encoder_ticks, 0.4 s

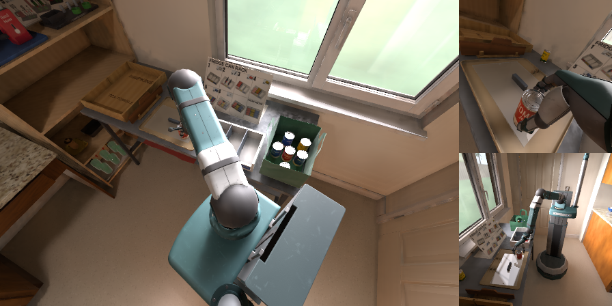R joints 28 67 95 -31 28, 628 -267 882, 35 14 -93, 63 -76 12, 76, tips 15 1 125, 22 92 126, 4 92 126. Torso joints 805. Base. Head -52 58. Camera -18 119 1742, 32 -42 -85, -79 -61 0
2365,2816,3131,1698,2370,76,15,1,125,22,92,126,4,92,126,805,0,0,2048,1455,2709

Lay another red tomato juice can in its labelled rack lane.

2350,2827,3145,1614,2095,76,15,1,125,22,92,126,4,92,126,805,0,0,2048,1455,2709
